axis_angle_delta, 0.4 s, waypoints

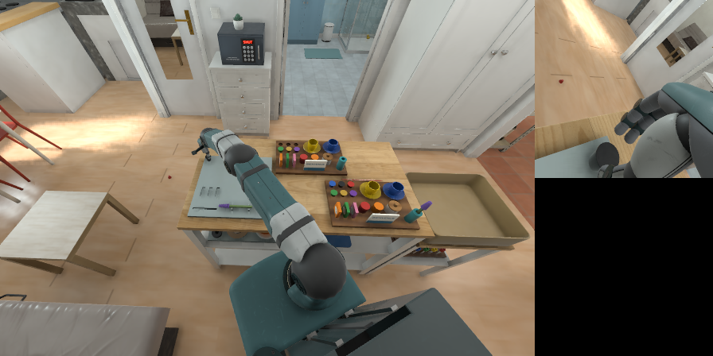R 835 137 865, 4 1 -100, 99 16 4, 39, tips 15 20 124, 21 73 125, 4 73 125. Base. Head -24 53. Camera 8 143 1644, 55 -24 -80, -40 -91 0

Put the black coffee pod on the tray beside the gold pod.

position: -0.1 0.0 -2.3; gripper: 3.8; thumb: 0.0 0.0 0.0; index: 0.0 0.0 0.0; middle: 0.0 -0.1 0.0
